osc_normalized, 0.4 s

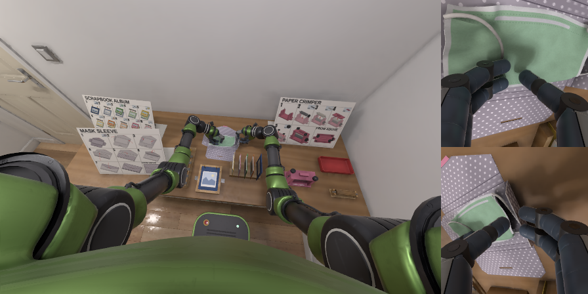R 635 -68 56, 20 35 -91, -38 -83 -41, 10, tips 0 -14 145, 12 13 147, -12 12 146. L 617 71 21, 2 -37 -93, 4 -93 38, 10, tips 0 14 145, 12 -13 147, -12 -14 146. Base. Head 6 60. Camera 100 7 861, 50 5 -87, 10 -99 0

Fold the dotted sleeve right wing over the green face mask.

[-0.003, 0.004, 0.038, 0.020, 0.003, 0.093, 0.65, 0.000, -0.036, 0.000, 0.000, 0.035, 0.000, 0.000, 0.055, -0.001, 0.000, 0.000, 0.000, 0.000, 0.000, 0.000, 0.78, 0.000, 0.000, 0.000, 0.000, 0.000, 0.000, 0.000, 0.000, 0.000, 0.000, 0.000, 0.000, 0.000, 0.000]
